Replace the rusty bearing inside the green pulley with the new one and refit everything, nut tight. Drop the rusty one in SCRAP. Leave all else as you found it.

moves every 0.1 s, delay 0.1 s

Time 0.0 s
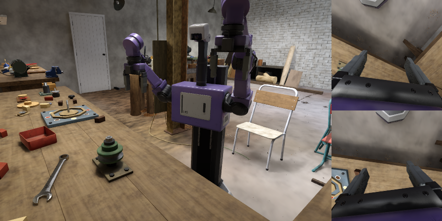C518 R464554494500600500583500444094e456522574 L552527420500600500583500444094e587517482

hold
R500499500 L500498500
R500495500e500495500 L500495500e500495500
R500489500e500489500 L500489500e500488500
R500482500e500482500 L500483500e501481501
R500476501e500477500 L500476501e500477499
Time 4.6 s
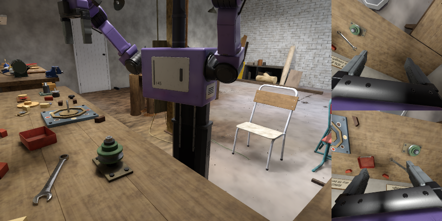C518 R423499434500600500583500444094e417467517 L512473360500600500583500444094e548462425

B520500500
B508500500
hold
hold
hold
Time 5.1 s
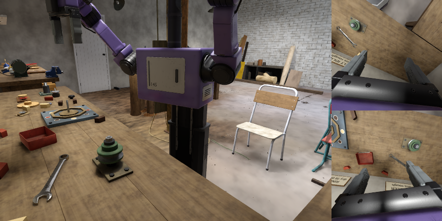C518 R420499429500600500583500444094e412467509 L508472355500600500583500444094e543462417

hold
hold
R498513493500497500460 L499514502500502500460
R498525488500494500460 L500529507500505500460
R497541481500489500467 L501546510500509500468
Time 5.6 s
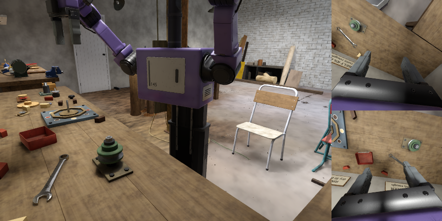C518 R419501428500600500584500445064e412467509 L508474355500600500582500443061e543461418

R496552474500485500500e481524478 L500559510499513500500
R495560470500482500500e480529475 L499567510499515500500
R494562468500481500500e481532473 L499569511499516500500
R495557471499482500500 L500565511500515500500e528497504
R496552474499483500500 L500558512500513500500e541503486
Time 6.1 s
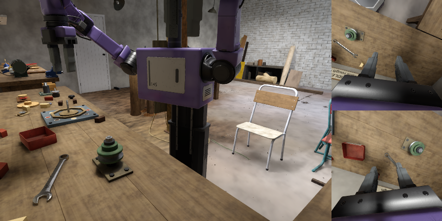C518 R417523417500600501594500466046e405477500 L508500359500600500570499429044e551454430

R497549476499484500500 L499555512500513501500e542507479
R496553473499483500500 L499559512500514501500e533508481
R495558471499482500500 L499564512500515500500e521508485
R493562470500481500500 L498568513500515500500
R493563469500481500500 L498564512500514500500
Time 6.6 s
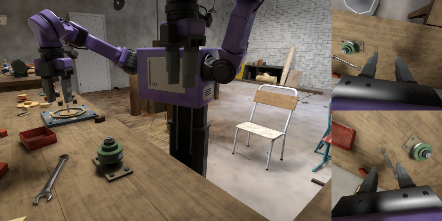C518 R416546405500600500600500490046e401489489 L508525364500600500555500416044e565456424

R494562469499480500500 L499555511500511500500
R496558471499482501500e505537472 L500541508500508501500
R496549475499486501500e505535477 L501524505
R497537482499490501500e505526483
R497521489
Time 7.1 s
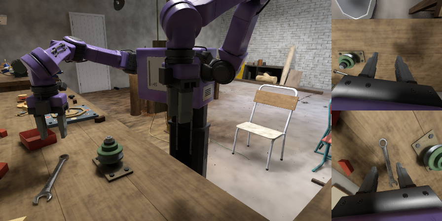C518 R413570394500600501599500515046e402504477 L508544368500600500543500410044e567459419

hold
R500502499
hold
L500500500
R499501500
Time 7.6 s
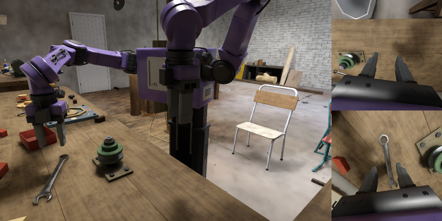C518 R413574392500600500598500518046e403508474 L508545368500600500543500410044e567459419

R500507495
R502517489
R505529481
R506538475
R506541477
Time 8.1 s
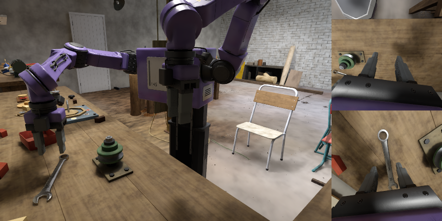C518 R413578389500600500598500518046e405511471 L507545368500600500543500410044e567459419

R504539483
R502532490e510524489
R500525496e505518494
R500516499
hold
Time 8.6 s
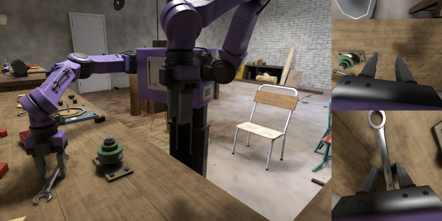C518 R415594382500600500598500518046e412521464 L507545368500600500543500410044e567459419

hold
hold
R500500500500500500460
R500500500500500500460
R500500500500500500460
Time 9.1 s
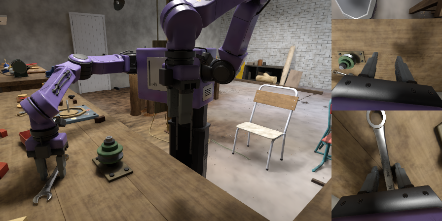C518 R415595382500600500598500518041e412522464 L508545368500600500543500410044e567459419

hold
R500499500
R500489500
R500476500
R501459501
R502447503500502500500
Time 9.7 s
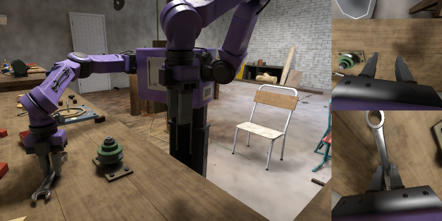C518 R415593382500600500598500518019e412520464 L507545368500600500543500410044e567459419

R507440507500504500500e494470510
R512438513500506500500
R520441522500508500500
R527447530501508499500
R533455538501509499500e488463528
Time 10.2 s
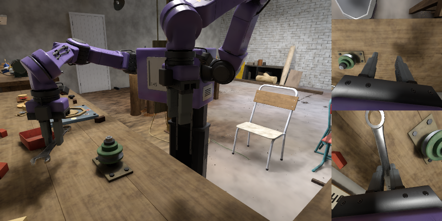C518 R419567387499600499599501511019e409507469 L507545368500600500543500410044e567459419

R538463543501508499500e489466530
R542472547501509500500e490470530
R544480550501508500500e492473529
R545488551501509500500e494476527
R546495552501509499500
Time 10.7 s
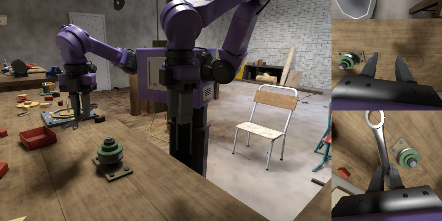C518 R434555402499600499600501500019e404492481 L507545368500600500543500410044e567459419

R546504552501509499500
R545511551501508499500e500485517
R539524544501507500500e499494508
R530535535501506500500
R519541522
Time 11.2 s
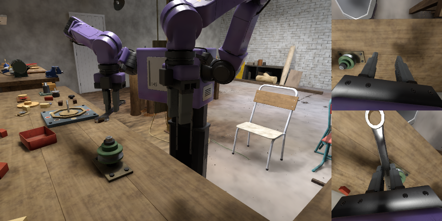C518 R454558424499600500599501487019e404485489 L508545368500600500543500410044e567459419

R510540512500502499500
R504529505
hold
hold
hold
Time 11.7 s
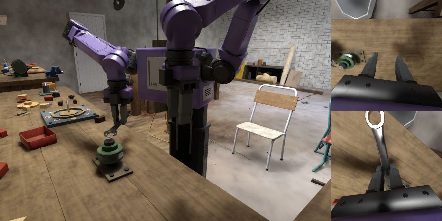C518 R457571429500600500599500484019e403488487 L507545368500600500543500410044e567459419

R500500500
hold
R500500498
R501499494e501503495
R502499490500501500500e503504492
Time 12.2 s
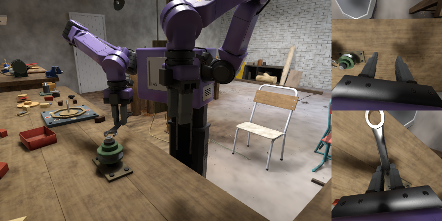C518 R457571428500600500599500484019e403488486 L507545368500600500543500410044e567459419

R503499488
R502500487
R502499488
R502499490
R501499493
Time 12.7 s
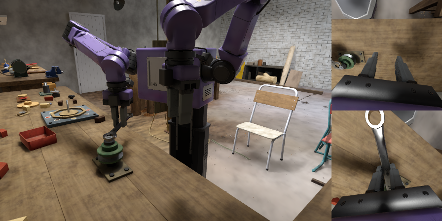C518 R458571423500600500599500483019e405489483 L507545368500600500543500410044e567459419

hold
hold
hold
R500499497
R500499495
R501499494
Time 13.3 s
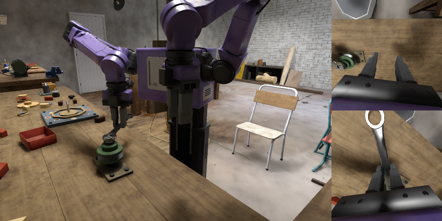C518 R458571422500600500599500484019e406489482 L507545368500600500543500410044e567459419

R500500495
R498500497500497500500
R495499499500494500500
R491499500500490500500
R488499500500487500500e490510505
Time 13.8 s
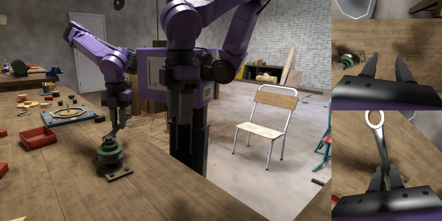C518 R458571420500600500599500488019e406490481 L508545368500600500543500410044e567459419

R484500500500483501500
R480500499500478501500
R477500497500475501500
R476500495500473501500
R476500493499473501500
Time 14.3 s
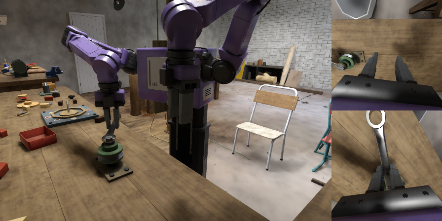C518 R452571420500600500599500512019e402494483 L508545368499600500543500410044e567459419

R477500492499473501500e489516506
R478500490500474501500e491515504
R479499489500475501500e492516502
R482499489500477501500e495513500
R485500489500480501500
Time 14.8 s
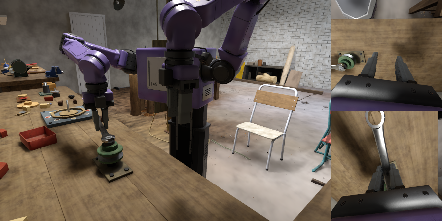C518 R443571417500600500589500546019e398500486 L507545368500600500543500410044e567459419

R489500491499484500500
R492500493499489500500
R495500496500494500500
R498499498
hold
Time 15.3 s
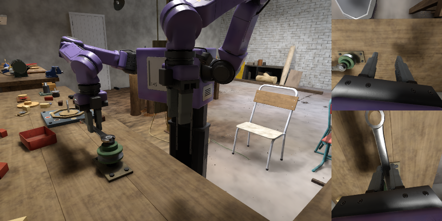C518 R438571413500600500576500565019e396504485 L507545368500600500543500410044e567459419

hold
R498500501 L493503503500511499496
R495500503 L486506507500524499500
R491500505 L479508511500540500500
R489499506 L475509513500553500500
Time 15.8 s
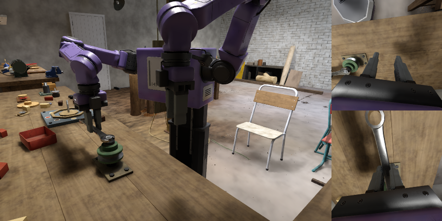C518 R437571414500600500576500565019e396504486 L505546369500600500528500404040e567460418

R488499508 L473510514500561500500e504519472
R488497508 L473510514500565500500
R491486506 L473510513500565501500
R492474505500504500500 L473510513500565501500
R486465514500512500500e496484521 L473510514500565501500
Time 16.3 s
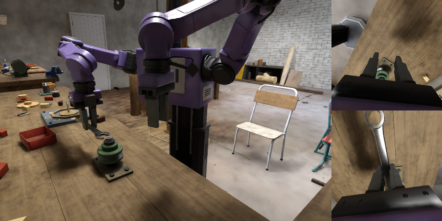C518 R433569417500600500576500565019e394503490 L494550375500600500443500418040e567467407

R476463525500522500500e492483534 L473510515500566500500
R465468536500530500500e488487547 L473510515500566500500
R458475542500534500500 L472510515500566500500
R455483545500534500500 L472510514500565501500
R456487544500533500500 L473511514500565501500
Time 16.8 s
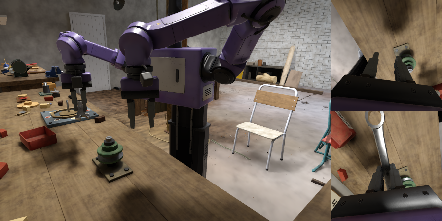C518 R421556429500600499594500534019e391497505 L482554381501600500400501500040e562476397

R463492537501527500500 L473511514500566501500e482526482
R471495529501520500500 L474510514500566500500e480527483
R483498518501512500500 L473510514500566500500
L473510513500565500500
R498499503 L473511514501566501500
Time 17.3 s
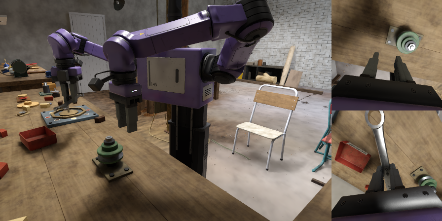C518 R408553442500600500600500503019e389498523 L471559387501600500442501582040e554486390

L474511514501566501500
L474511514500565501500e476528491
L474510514500563500500e475528493
L475509512500553500500
L479508511500540500500
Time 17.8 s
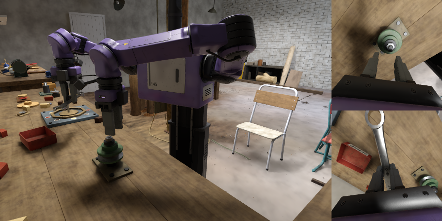C518 R408553442500600500600500502019e389498524 L460563393501600500532500595040e544497386

L486506507500524501500e488514499
Le494509499
hold
hold
L501499500500500500500
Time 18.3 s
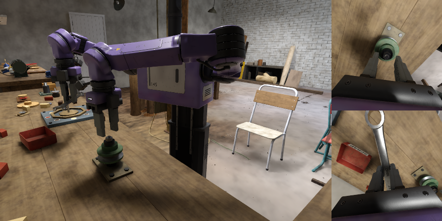C518 R408553442500600500600500502019e389498524 L455565395500600500557500582040e538502386

hold
L500503501500501500500
L501509501500502500500e499511497
L501514500e500517495
L501517500e500519495
L501515500
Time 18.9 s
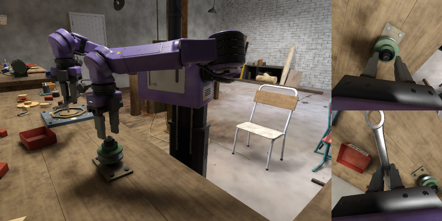C518 R408553442500600500600500502019e389498524 L455568395500600500559500581040e538505385

hold
hold
hold
hold
L500500500500500500460
hold
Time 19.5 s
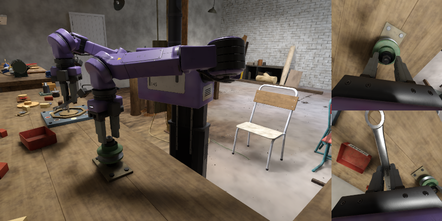C518 R408553442500600500600500502019e389498524 L455571395500600500559500581040e538508384

hold
hold
L500500501500494500500
L500500501500481500500
L500500501500464500500
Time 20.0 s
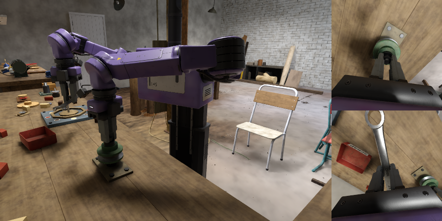C518 R408553442500600500600500502019e389498524 L455571395500600500556500583018e538508384

L500500501500448500500
L500500501500437500500e498479507
L500500501500432500500
L501500501500429500500
L501500501500429500500e496477510
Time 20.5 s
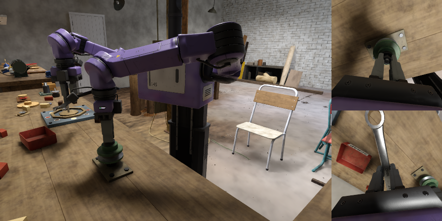C518 R408553442500600500600500502019e389498524 L455571395500600500479500598018e537501386

L501500501500429500500
L500500501500429500500
L500500501500428500500e493476515
L500500501500428500500
L500500501500428500500
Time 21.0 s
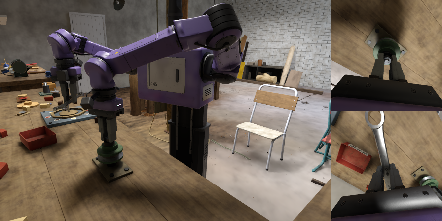C518 R408553442500600500600500502019e389498524 L455571395500600500405500532018e535490392

L500500501500428500500
L500500501500429500500e490478521
L500500501500429500500
L500500501500429500500
L500500501500428500500
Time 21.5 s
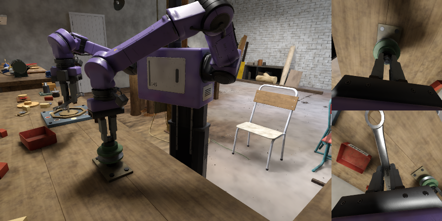C518 R408553442500600500600500502019e389498524 L455571395500600500424500434018e531480400

L500500501500428500500
L500500501500429500500e486484527
L500500501500429500500
L500500501500429500500
L500500501500428500500
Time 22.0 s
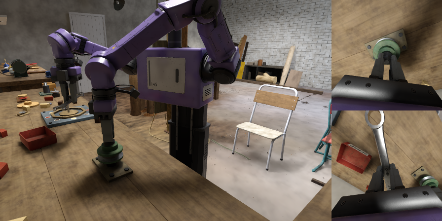C518 R408553442500600500600500502019e389498524 L455571395500600500518500402018e525473412

L500500501500428500500
L500500501500429500500e485494528
L500500500500429500500e489497520
L500500500500429500500e494499510
L500500500500429500500e498499504
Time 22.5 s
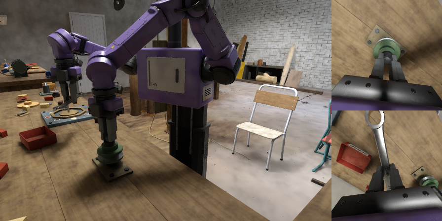C518 R408553442500600500600500502019e389498524 L455571395500600500594500466018e519469424

L500500500500434500500e500500500
L500500500500444500500e501500498
L500500500500460500500e502500497
L500500500500477500500
hold
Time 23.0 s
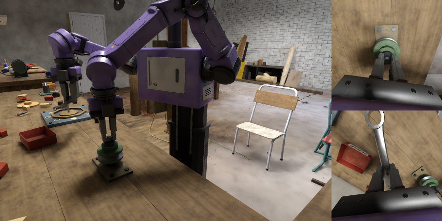C518 R408553442500600500600500502019e389498524 L455571395500600500589500545018e519469424

hold
hold
hold
L500500500500500500511
hold
hold
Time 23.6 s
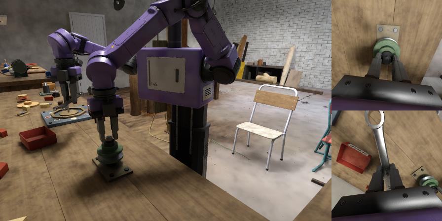C518 R408553442500600500600500502019e389498524 L455571395500600500587500550029e519469424

hold
L501500501500503500500
L501500501500514500500
L501500500500529500500
L500500500500547500500e512505478
L500500500500562500500
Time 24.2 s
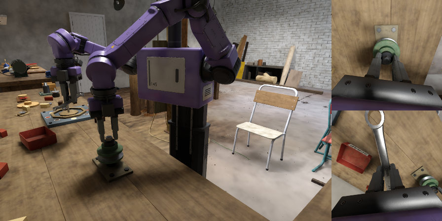C518 R407553442500600500600500502019e389498524 L455571395500600500593500538029e520469423

L500500500500571500500
L500500500500575500500
L501500500500576500500e518515467
L500499500500577500500
L500499499500576500500
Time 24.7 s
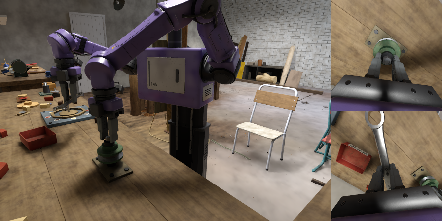C518 R408553442500600500600500502019e389498524 L455571395500600500588500453029e526473411

L500500499500576500500e515522471
L500500500500576500500
L500500500500576500500
L500500500500576500500e512525476
L501500500500577500500
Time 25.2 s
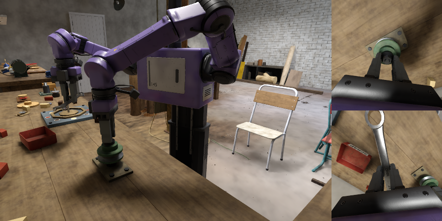C518 R408553442500600500600500502019e389498524 L455571395500600500486500401029e532482399

L501500500500577500500
R500500500 L501500500500577500500e509527481
L500500500500576500500
L500500500500576500500e506528485
L500500499500576500500
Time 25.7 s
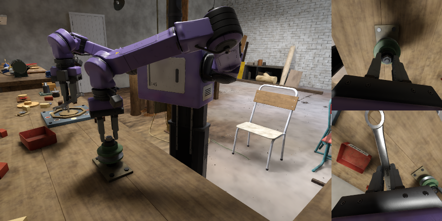C518 R407553442500600500600500502019e389498524 L455571395500600500405500470029e536493390

L500500500500576500500e505528488
L500500500500576500500
L500500500500577500500
L501500500500577500500e503528492
L501500500500577500500
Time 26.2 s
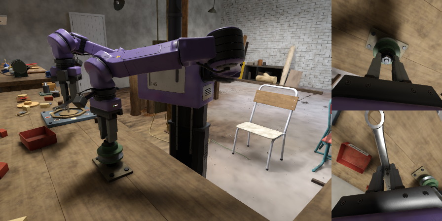C518 R407553442500600500600500502019e389498524 L455571395500600500430500572029e538504385

L500500500500576500500
L500500500500575500500e500525496
L500500500500567500500
L500500500500557500500
L500500501500550500500e499528498
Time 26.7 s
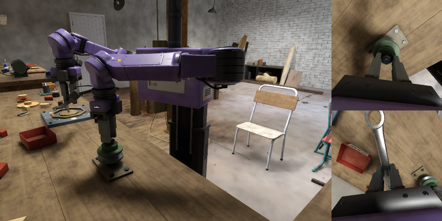C518 R407553442500600500600500502019e389498524 L455571395500600500531500595029e538515383

Re499503500 L500500502500547500500e494560502
L501500502500544500500e487588512
L501501498500532500500e487579516
L500501496500518500500
hold
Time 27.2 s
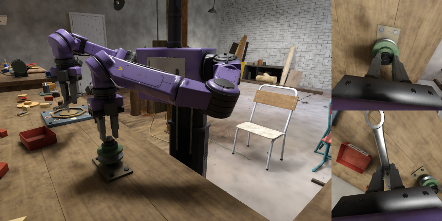C518 R407553442500600500600500502019e388499524 L455571396500600500581500558029e535539385

hold
hold
hold
L501500500500500500471
hold
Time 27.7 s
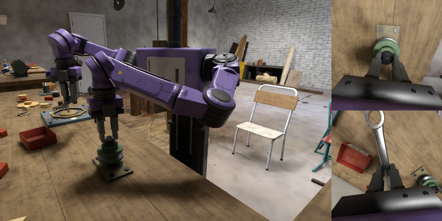C518 R407553442500600500600500502019e388499524 L455571395500600500587500550029e534543387

hold
hold
L500500500500496500500
L500500500500484500500
L500499500500468500500
L501499500500449500500e505484494
